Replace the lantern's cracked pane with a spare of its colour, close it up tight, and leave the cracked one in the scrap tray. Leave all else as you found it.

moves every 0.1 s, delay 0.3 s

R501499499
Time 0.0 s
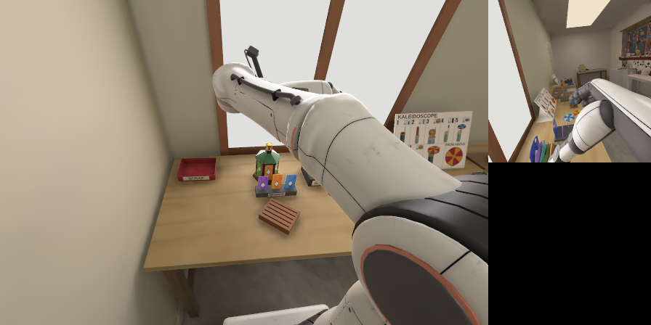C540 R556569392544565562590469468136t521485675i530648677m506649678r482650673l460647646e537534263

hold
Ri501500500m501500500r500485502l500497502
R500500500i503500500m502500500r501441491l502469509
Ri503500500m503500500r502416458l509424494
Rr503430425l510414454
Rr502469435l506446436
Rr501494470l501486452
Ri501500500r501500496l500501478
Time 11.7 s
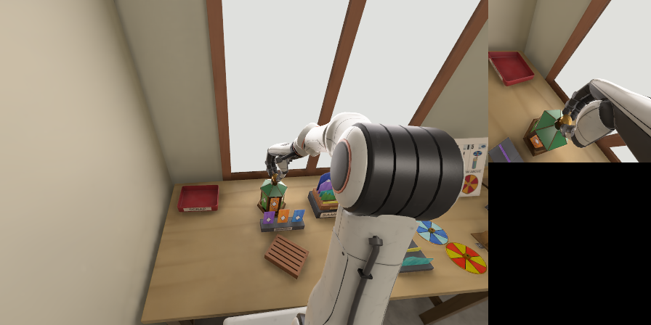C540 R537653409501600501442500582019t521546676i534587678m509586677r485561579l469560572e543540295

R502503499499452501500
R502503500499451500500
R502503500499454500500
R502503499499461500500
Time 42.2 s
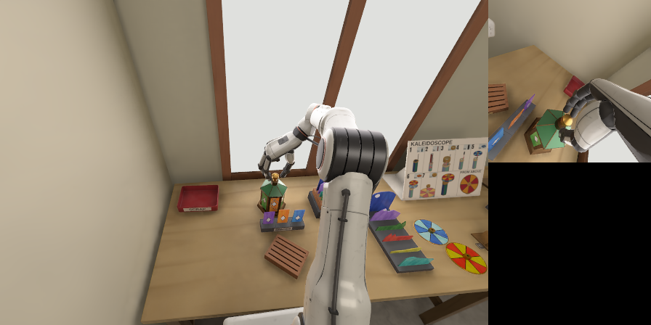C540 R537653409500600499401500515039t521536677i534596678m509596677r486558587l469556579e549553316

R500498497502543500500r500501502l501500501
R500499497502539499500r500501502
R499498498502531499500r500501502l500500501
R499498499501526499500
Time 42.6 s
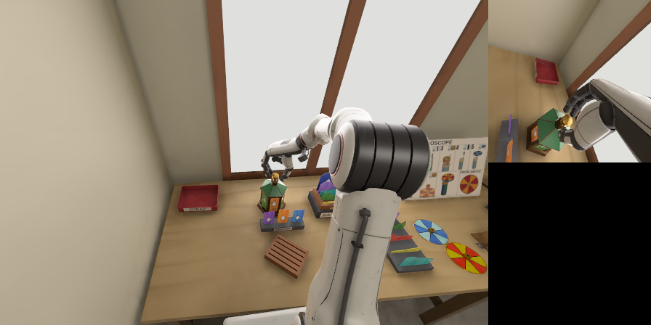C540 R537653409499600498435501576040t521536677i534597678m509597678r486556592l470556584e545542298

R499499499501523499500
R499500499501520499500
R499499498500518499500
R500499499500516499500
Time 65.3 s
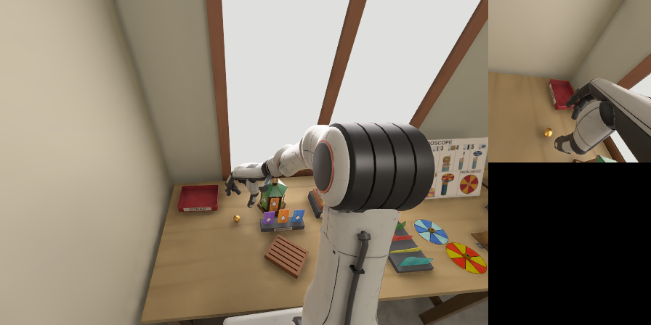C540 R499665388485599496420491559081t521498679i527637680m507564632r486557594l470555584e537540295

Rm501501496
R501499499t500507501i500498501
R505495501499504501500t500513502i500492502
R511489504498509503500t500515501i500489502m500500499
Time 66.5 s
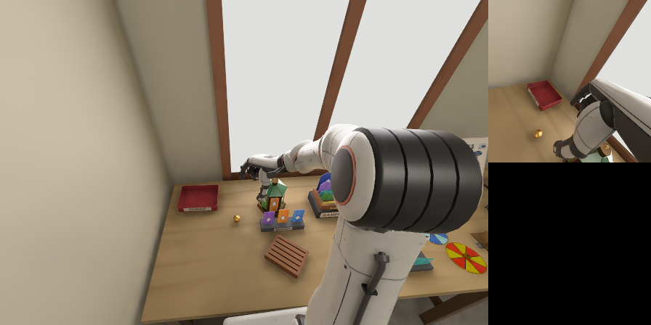C540 R515651395470595498456488589057t521516677i521626678m509562605r486557594l470555584e541537285

R537500514496523506500t500501500i500495500
R537501514496523505500t500502500i500495500
R535501513497522505500t500504500i500496500m500500499r500500499
R530501511498519505500t500501500i500498500m499500500r499500500
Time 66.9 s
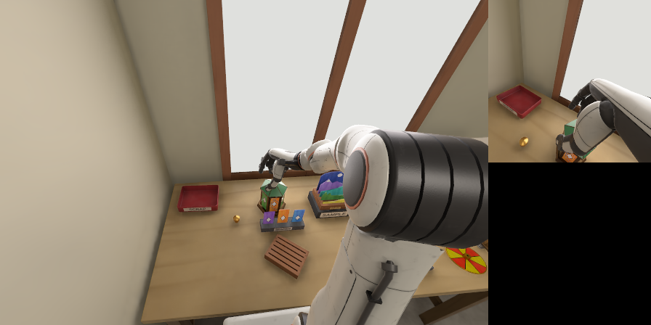C540 R530649402460591504490491599043t522522677i521611678m509562605r486557594l470555584e543537284

R522501508498514503500t500504500i500496500
R514500505498509501500t500499500i500501500m500500501
R506500502499504500500i500501500
Rt500499500
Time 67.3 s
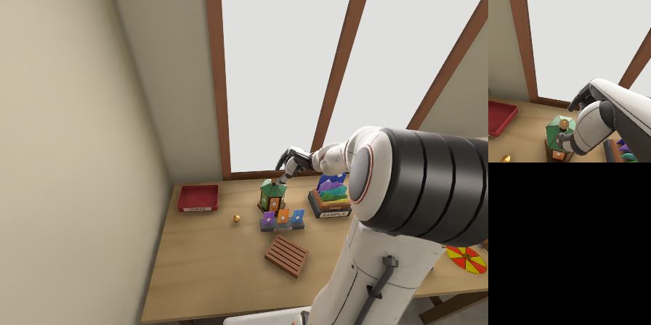C540 R543649407454588512519496598039t522525677i522608678m508562605r486557594l470555584e544537285

hold
R500499499
hold
hold
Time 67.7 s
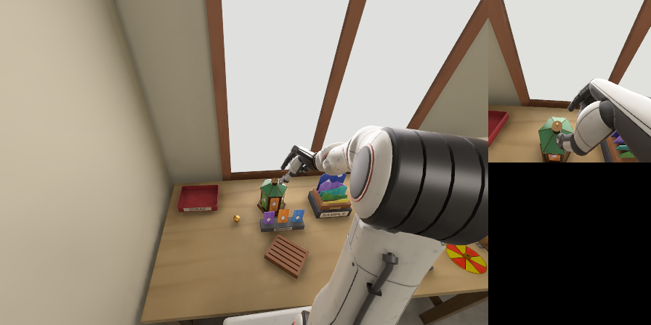C540 R544649408454588513522497598040t521524677i522609678m509562606r485557594l470555584e545537285

R498503499t500506500i500495500
R496507499
R493513500t500506500i500495500
R490517501t500505500i500495500
R489519501t500504500i500495500
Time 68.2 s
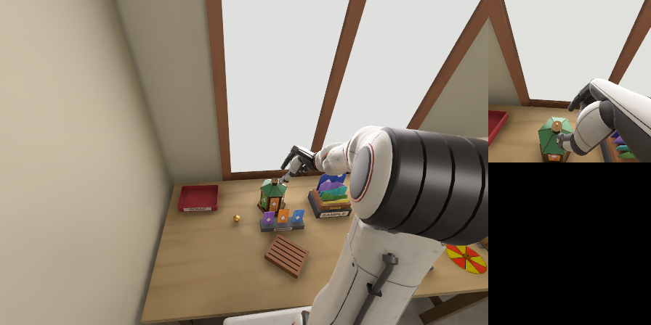C540 R544650408455588513522497598036t522527677i522606678m509562606r485557594l470555584e545537286

R491517501t500504500i500495500
R493513501501501500500t500504500i500495500
R495509501t500504500i499495500
Rt500504500i499495500
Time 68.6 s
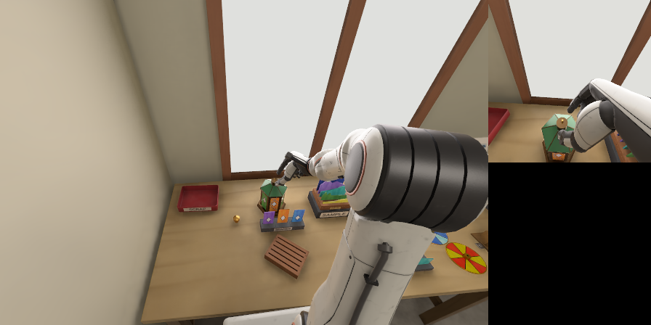C540 R540658408455588512522498598027t521533677i522601678m509562606r485557594l470555584e545539291

Rt500504500i500495500
R500499499t500504500i500494500
Rt500505500i500494500
Rt500505500i500494500
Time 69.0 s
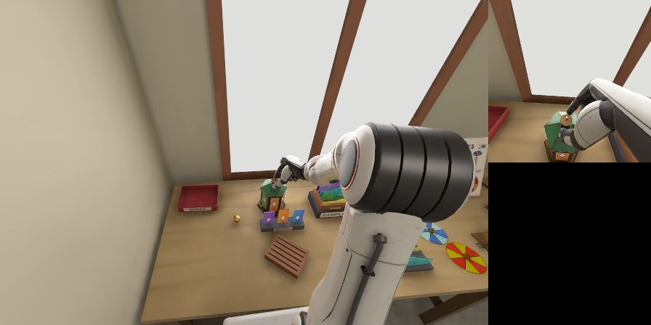C540 R538661409455588513522497597019t522538677i521594678m509562606r485557594l470555584e545540292

Rt499500500i501494500
R500499499t500507498i501493498m500500499r500500499l500500499
Rt501514496i502486495m500499495r501500496l501501497
Rt502522494i503481493l501501496
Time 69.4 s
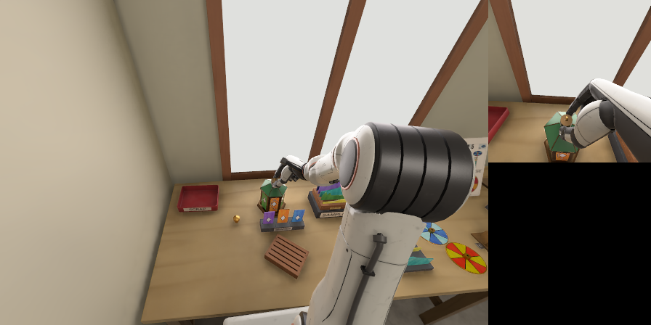C540 R538662409455588513523497597013t522541677i522590679m509562606r485557594l470555584e545540292

Rt502520494m500500495r500500496l501501496
R500494499t502520494i503480494m500500495r500500496l501501496
R500486499r500500496
R500478499m500500496r500501496l500501497
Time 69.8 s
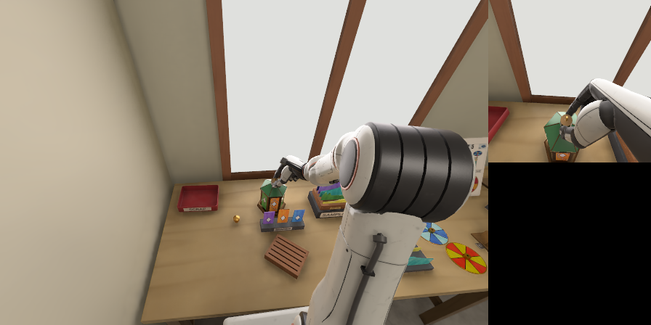C540 R538662409455588513523497597011t522543676i522588678m509562601r486557590l470556581e545540292

R500471499m500500496r500501496l500501497
R500468499
R500468499m500500496r499501496l500501497
R501471498m500500496l500501497
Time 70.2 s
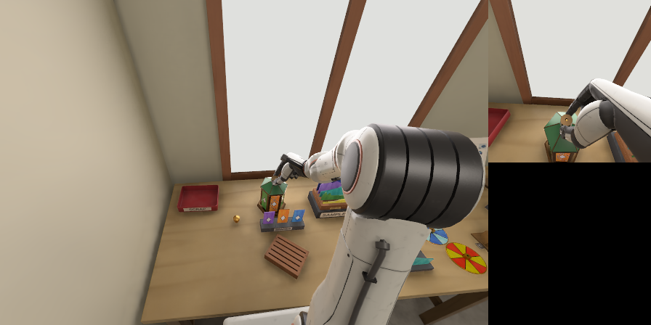C540 R538654409455588514523497597011t521543676i522588678m509562595r486557585l470558576e543538287

R500471499
R490476501500497500500m500501497r500502498l500501499
R473487504500494500500
R458500506500492500500
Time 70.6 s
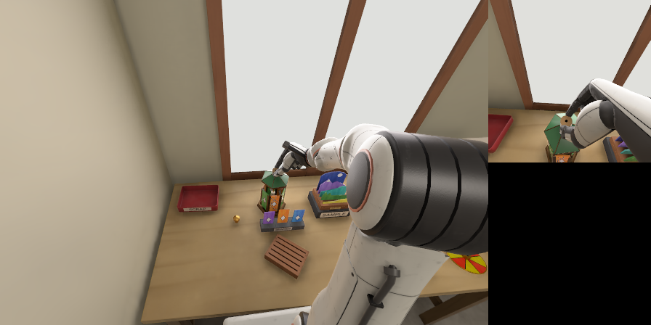C540 R538642409455588514523497597010t521543676i522588678m509562591r486558581l469559573e542536280

R452510507500491500500m500501500r499502499
R451520507500491501500
R457529507500491501500
R463538506501491501500
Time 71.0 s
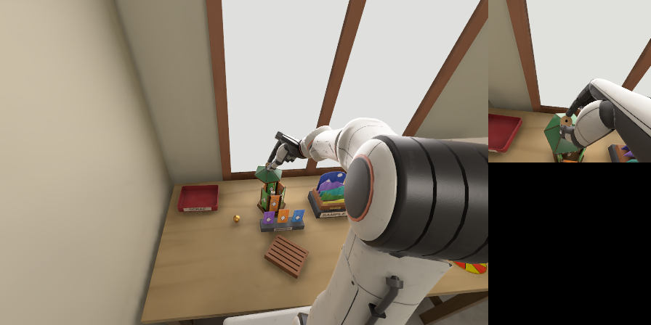C540 R522640411454589508512497599011t521543676i522588678m509563589r486560580l469560572e540536283

R469543505501491501500
R474548504501491501500
R480549504501491501500
R483548503501492501500
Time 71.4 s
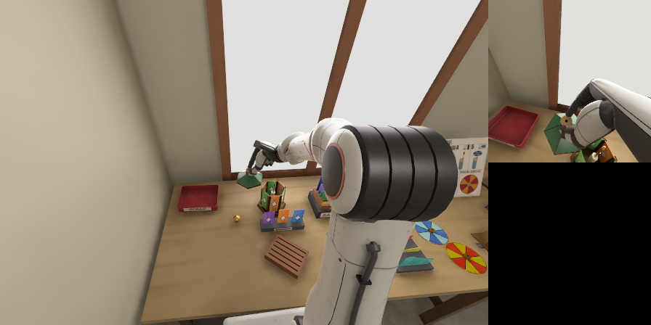C540 R507653414454589502499497600011t521543676i522588678m510564589r485561579l469560572e538541297

R485545503501493501500
R488539502501494500500
R492530501501495500500
R496521501
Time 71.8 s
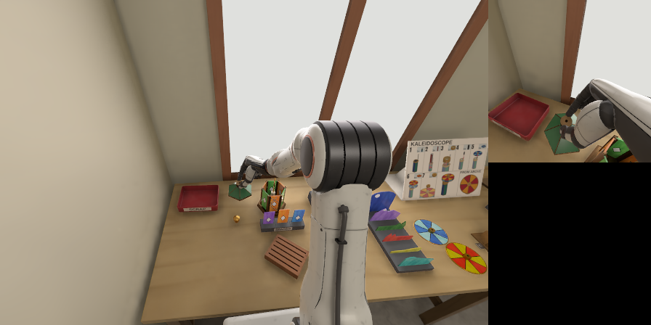C540 R497674415453588495486498599011t521543676i522588678m510564589r485561579l469560572e537550313

R499516500
R500513500
R501512499
R501508499
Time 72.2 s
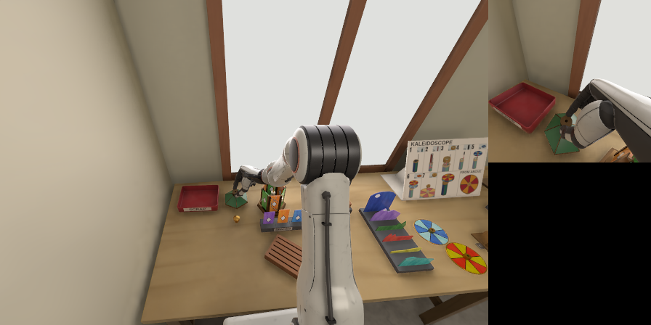C540 R494687416454588493479497598011t521543676i522588678m510564589r485561579l469560572e536556321

hold
hold
R500504498t501514496i502485495
R500505498t500505499i500495499
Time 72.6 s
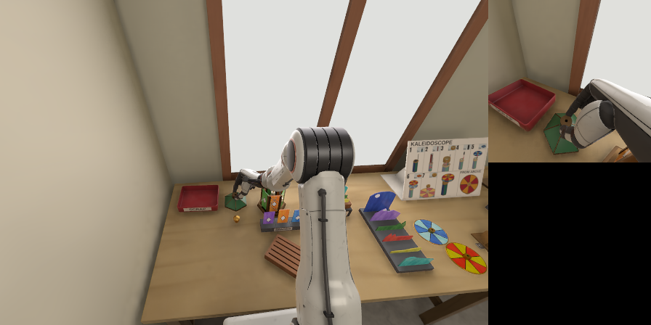C540 R493691416453588493480497598011t522543676i522588678m510564589r485561579l469560572e536558323

R501504498t500499500i500501500
R501502498i500502500
R501495497t499498500i500502500
R500485497t499498500i500502500
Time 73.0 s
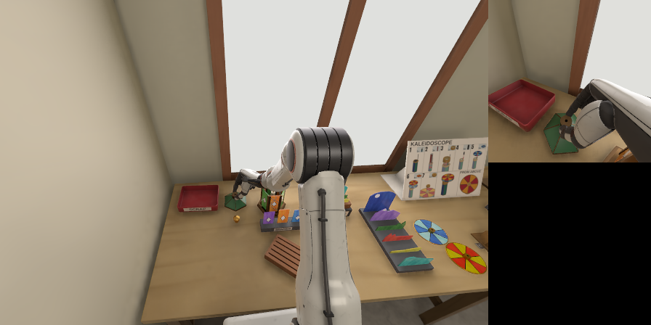C540 R493691416453588494480496598012t523543676i522589678m510564589r485561579l469560572e536558323

R501475498t499494500i499506500m500499502r500499502l500499502
R505468497t499493500i499508500m500501505l500500504
R513460494500501500500t499495500i500506500m499500507r500497508l500498505
R520456492500502500500m499499511r500498506l502497508
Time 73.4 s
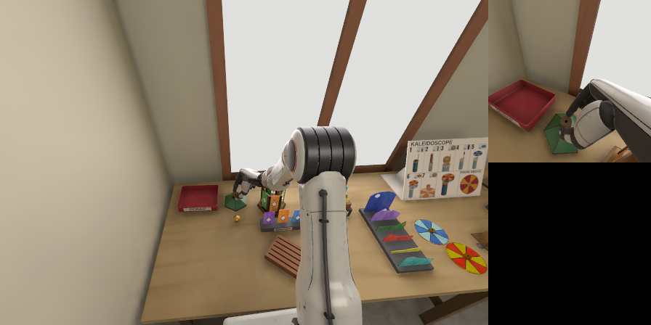C540 R493687416454588493480497598016t522540676i522592678m510564589r485561579l469560572e536555319

R520460492500503500500
R518469492m500501505r500500503l501499503
R518470492499502499500m500500503r500500503l500500503
R521468491499503499500m500500503r500500503
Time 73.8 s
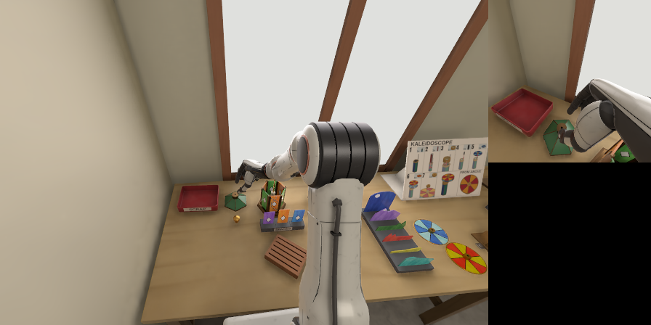C540 R499670414454588496483496598025t521534676i522599678m509562599r486558587l469557580e538546307

R520469491500502500500r500500503
R519474492500502500500m500500502r500500503l501499501
R519474492499502500500
R522472491499503499500r500499502
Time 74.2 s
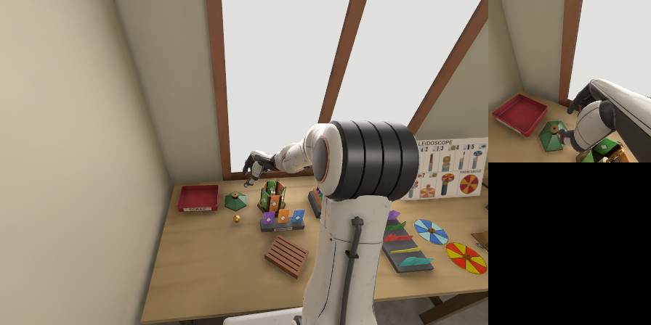C540 R508656410454589498487496599025t521534676i522599678m509562604r486558591l469556584e540541297

R530469488500504499500
R539471485500505499500r500500501
R546486482500505499500
R547504482500505499500
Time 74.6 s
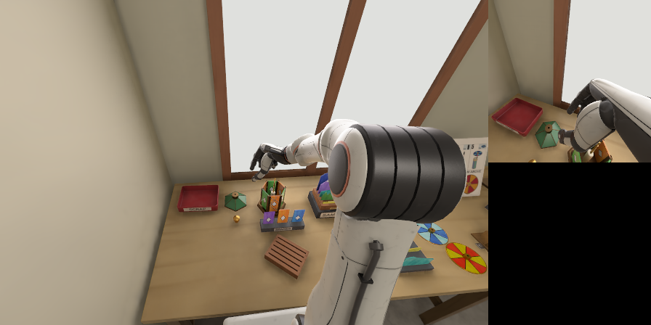C540 R516645407454589500492496600025t521534676i522599678m509562605r486557593l470555585e541537286

R536516487499504500500
R524522491499503500500
R520527492500503499500
R520530492500503499500
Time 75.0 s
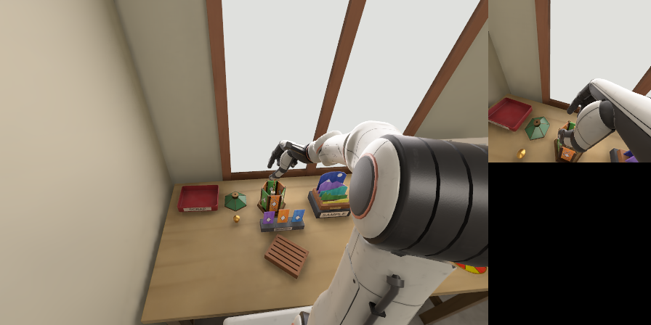C540 R535642401455589505500495600025t521534676i522599678m509562605r486557594l470555585e543536280

R516533494500503499500
R509536496500504499500
R502530498
R497519499
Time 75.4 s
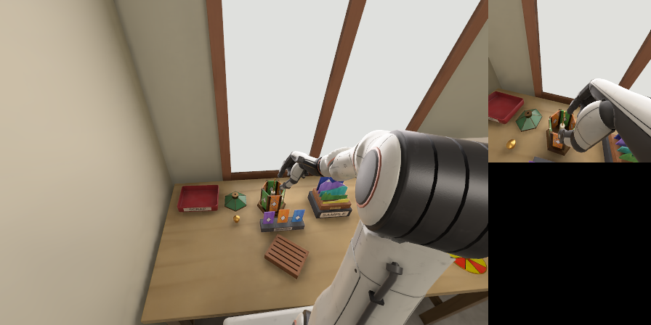C540 R544655397456589506505495600025t521534676i522599678m509562605r486557594l470555585e546537285

R498509499
R499503499
hold
hold
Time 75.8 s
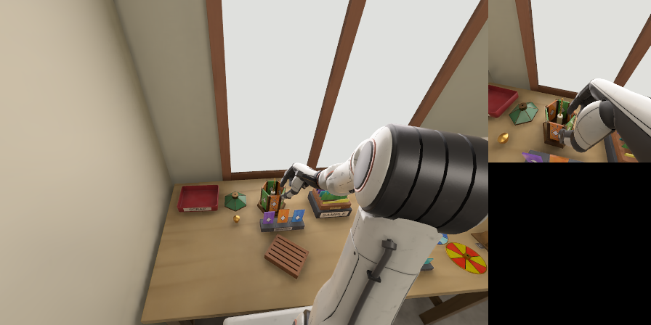C540 R544665397456590507507495600025t521534676i522599678m509562605r486557594l470555585e548539290

hold
R499501499t500502500i500496499
R498503500t500504500i500494499
R497506500t500504500
R496509500500501500500t500504500
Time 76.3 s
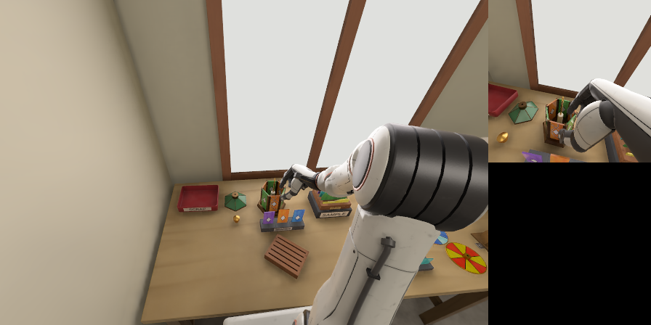C540 R544665397456590507507495600025t521534676i522599678m509562605r486557594l470555585e548539290

R494511500t500503500i500497500
R494511500t500503500
R495510500t499504500
R495509500i499497500
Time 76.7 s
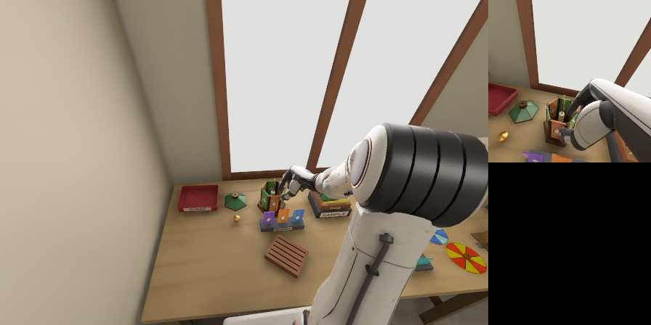C540 R543669397457590507508495600018t522539676i522594678m509562605r486557594l470555585e548540293

R496506500t500504500
R498504500t500504500i499497500
R499502499t500504500i500496500
Rt500504500
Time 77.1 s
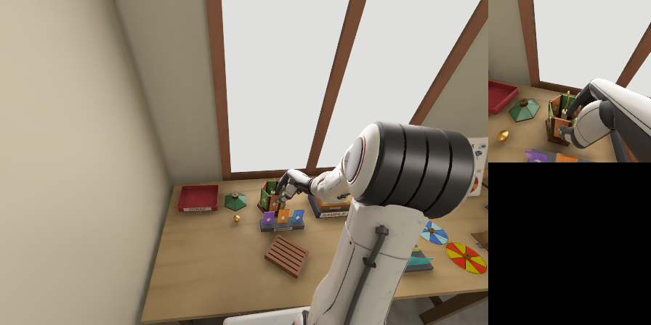C540 R540673398456590507508495600012t521543676i522591678m509562605r486557594l470555585e548541296

Rt500504500i500496500
Rt500504500i500496500
Rt500504500i501496500
Rt500504500i501496500
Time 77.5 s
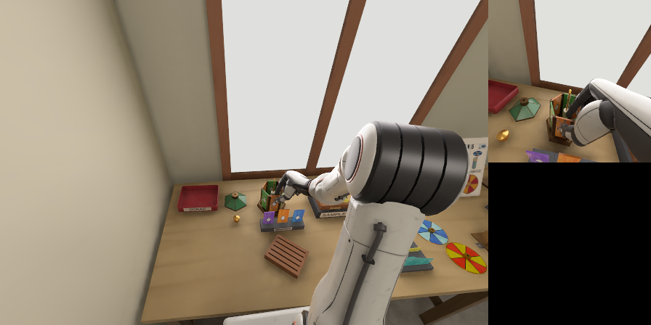C540 R540674398456590508508495600005t521548676i522587678m509562605r486557594l470555585e549541296

Rt500504500i501496500
Rt500504500i500496500
Rt500504500i500496500
Rt500504500i500496500
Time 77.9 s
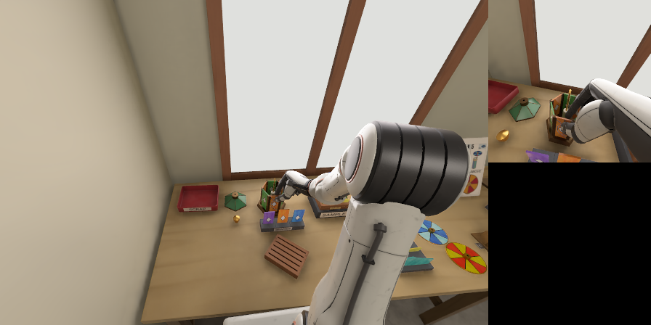C540 R540674398457590508508495600000t522553676i523582678m509562605r486557594l470555585e548541296

Rt500499500i501496500
Rt500501500i500499500
R500499500t500507498i501494498m500500499r500500498l501501499
R500498500t501513496i501490496m500499495r500500496l501501496
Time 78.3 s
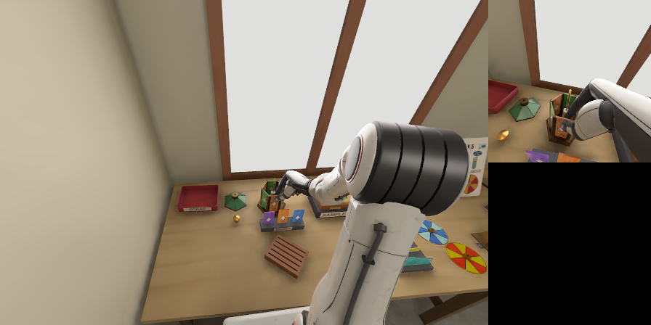C540 R540674398456590508508495600000t522556677i523578679m509562605r486557594l470555585e548541296

R500497499t501516494i502486494r500500496
R500490499i502487495m500500495r500500496l501501496
R500482499i502486495m500500495r500500496l501501496
R500472499r500501496
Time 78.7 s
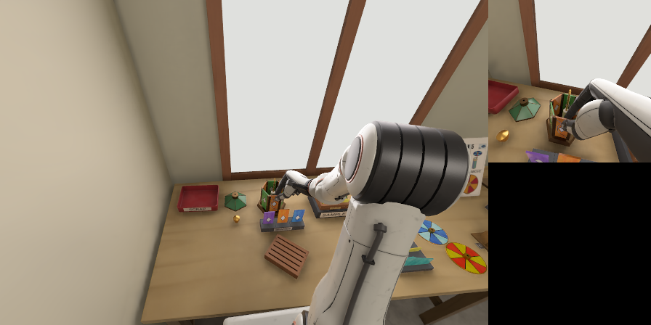C540 R540674398456590507508495600000t522557677i523576678m509562602r486557591l470556582e548541296

R500465499m500500496r500501496l500501497
R500461499m500500496r500501496l500501497
R500460499
R500462499m500500496r500501496l500501497
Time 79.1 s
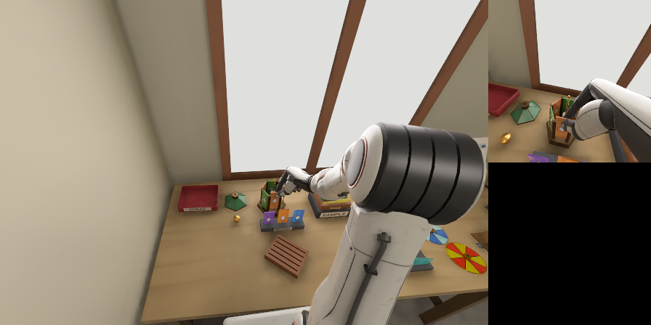C540 R540663398457590508508495600000t521558676i523576678m509562596r486558586l470557577e546538288

R499462499
R499467499m500501497r499501497l500501498
R498474500500498500500
R487487503501495501500m500502498r499502499
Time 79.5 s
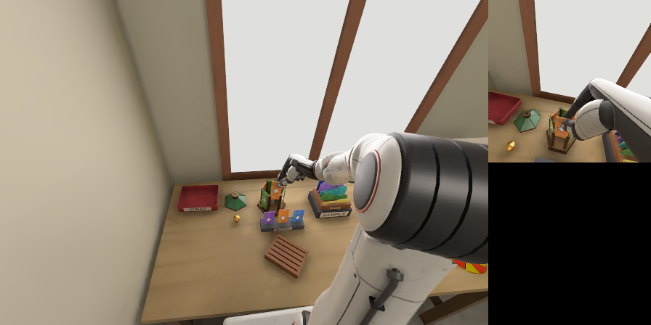C540 R540648398457590508508495600000t521558676i523576678m509562592r486559582l469559574e542535277

R475497507503492502500
R465504509505489503500
R459506510506488504500
R452508511507486505500
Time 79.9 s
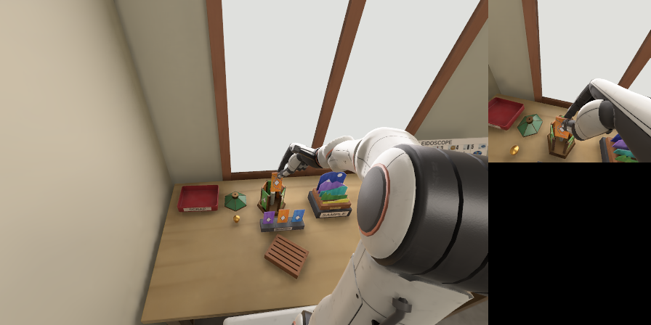C540 R536639399456590507504494600000t521558676i523576678m509564590r485560580l469559573e541535276

R449512512507484505500
R448516513508483505500
R446518514508483506500
R447519514508484506500
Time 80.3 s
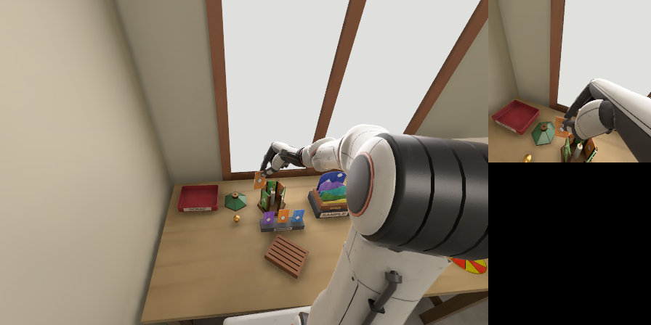C540 R514643404450586504481484597000t521558676i523576678m509565589r485560580l469559573e542537286

R447520513508484506500
R448520513509484506500
R447520513509484506500
R447520514508484506500
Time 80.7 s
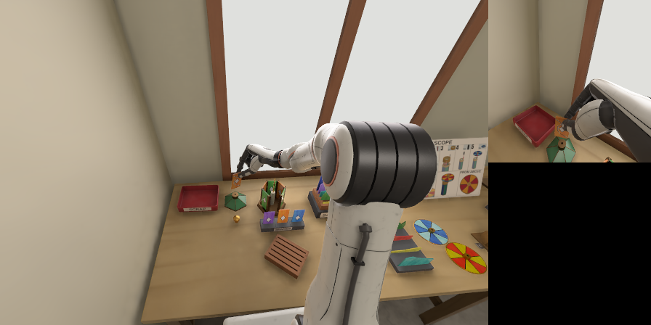C540 R491651410444583499459473587000t521558676i523576678m509565589r485560580l469559573e540544304

R447520513508484506500
R447520513508484506500
R451518512508485506500
R458517511507487505500
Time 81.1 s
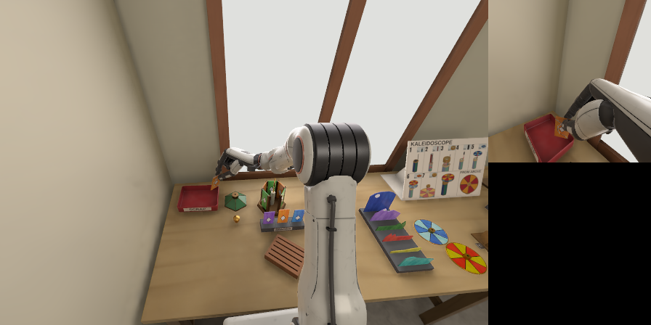C540 R470659415439579494443462572000t521558676i523576678m509565589r485560580l469559573e533557322

R469515508505491504500t502514495r500501499
R479516506504495503500
R487518505
R492519505
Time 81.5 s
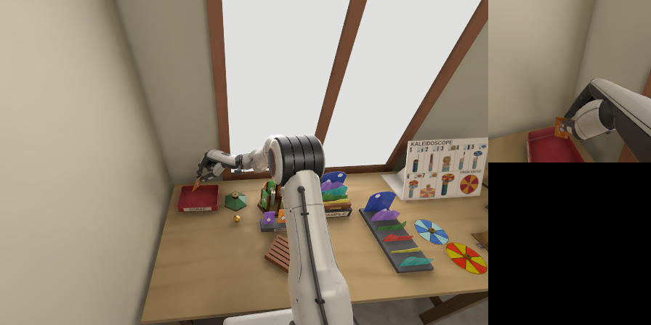C540 R449668420437576487431451553000t521558676i523576678m509565589r485560580l469559573e526573334

R494519504
R495518503
R497514502
R499507501
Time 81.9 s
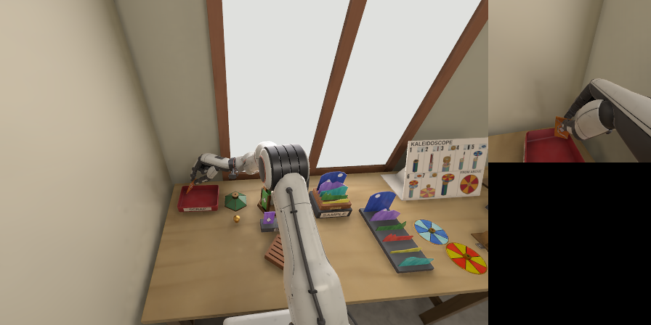C540 R444676422436576487430450551000t522557676i523576678m509565589r486561579l469559572e524581339

hold
hold
hold
R501499499t502511497i502490497
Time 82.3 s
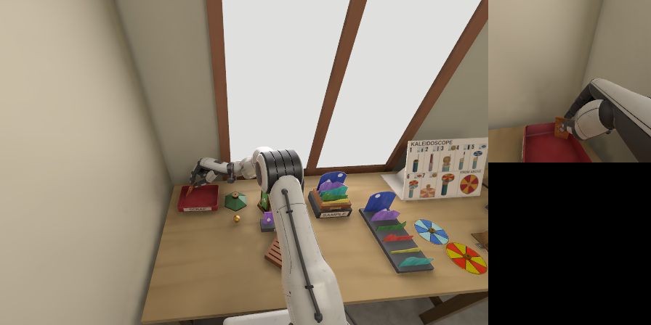C540 R443680423436576488431449551000t522557676i523576678m509565589r486561579l469559572e523584340

R502500499t501504499i501497499
R502499499501501499500t500499500i500501500
R502499498502502498500t500499500
R502500497503502496500t500498500i499502500
